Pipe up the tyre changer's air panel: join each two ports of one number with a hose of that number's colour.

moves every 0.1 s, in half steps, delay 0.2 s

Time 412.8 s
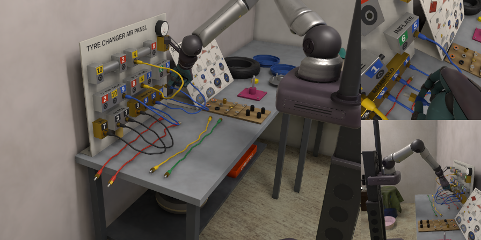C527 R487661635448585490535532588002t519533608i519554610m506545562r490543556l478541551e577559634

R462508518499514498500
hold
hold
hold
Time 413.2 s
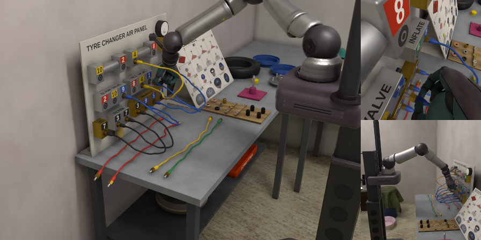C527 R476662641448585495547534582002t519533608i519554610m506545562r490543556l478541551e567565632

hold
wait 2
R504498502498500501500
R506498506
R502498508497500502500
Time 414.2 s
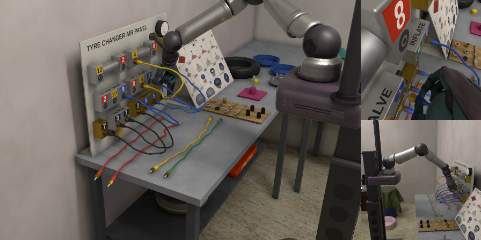C527 R475662642447585494547535581002t519533608i519554610m506545562r490543556l478541551e567566633

R493496504
R494494506
R492492507
R489492509
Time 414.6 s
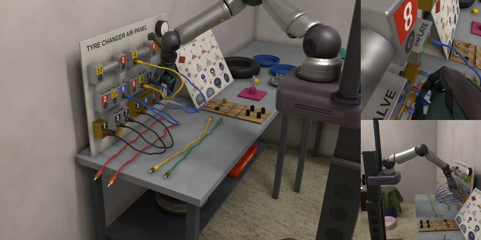C527 R474662643448585494547535581002t518533607i519554610m506545562r490543556l478541551e567567632

R485494511
R483494510
R479494512
R476494514
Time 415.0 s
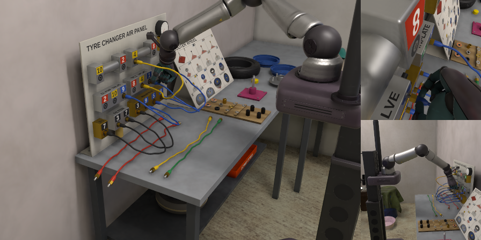C527 R473662644448585493547535581002t517533607i519555610m506545562r490543556l478541551e566567632

R476494514
R478494510
hold
R490496506
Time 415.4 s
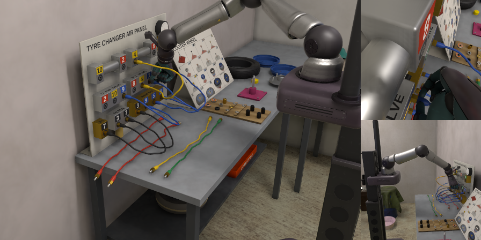C527 R471661645448585493547535581002t516533607i518555610m506545562r490543556l478541551e565569632

R498498501
R504498500
R508498498
R508498498
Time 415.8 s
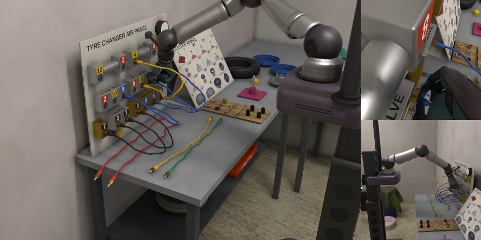C527 R471661645447585494547535581002t516533607i519555610m506545562r490543556l478541551e565568632

hold
hold
hold
Rt501508496i502490494
Rt499500500i500499500
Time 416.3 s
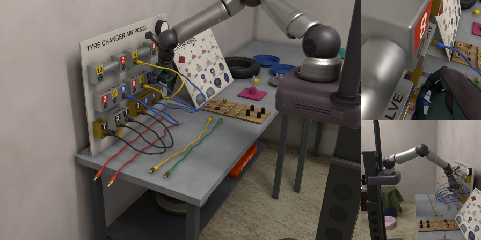C527 R472661645447585494547535581002t517533607i519555610m506545562r490543556l478541551e565567632

Rt499498500i499502500
Rt499495501i498504500
Rt499491500i498513498m500499503r500499502l500499502
Rt499491500i498511498m500499506r500500504l501497503
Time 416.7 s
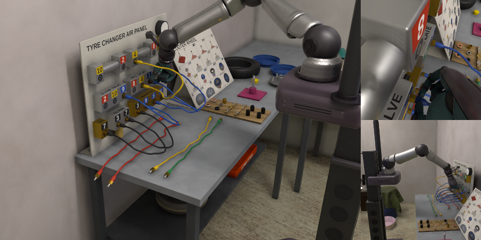C527 R472661645447585494547535581005t518531608i519556611m506545562r490543556l478541551e566567632

Rt500498498i499506498r500499504l500498505
Rt501504498m500500506r500497504
Rm500500506r500498504l500500502
Rm500499505r500499505l501500502
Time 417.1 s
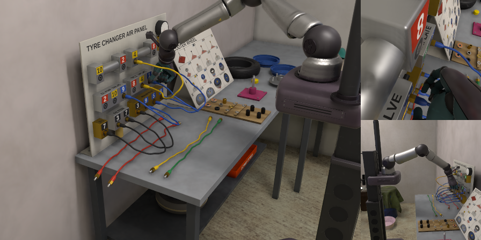C527 R472661645447585494547535581017t517524607i517567608m506544568r490542560l478539555e566567632

Ri500499500
Rt500501500r500500502l501500502
R509496495502496499500m500500501r500500501l500500502
R520490491502492499500
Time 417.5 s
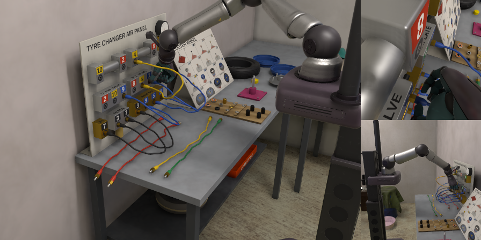C527 R472661645447585494547535581012t518528606i517566608m506543574r490540565l479539558e566567632

R539484480503486498500
R562478467504476500500e551460512
R581480448506468499500e562450511
R595488436508462498500e567448508
